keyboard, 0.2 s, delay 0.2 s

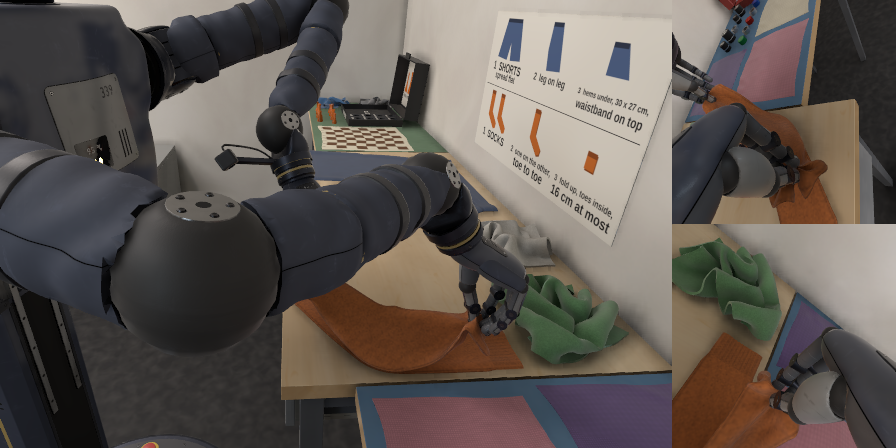R 213 376 490, 0 100 0, 100 0 5, 0, tips 14 39 125, 19 54 126, 2 49 126, -12 46 122, -27 49 109. L -29 375 594, 0 100 0, -61 0 79, 0, tips 15 -40 126, 22 -52 126, 4 -50 125, -12 -47 122, -28 -49 109. Base. Camera 624, 2 45 89, 100 -4 0

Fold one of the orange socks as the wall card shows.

R> d6 f15 w15 L> d7 f14 w15
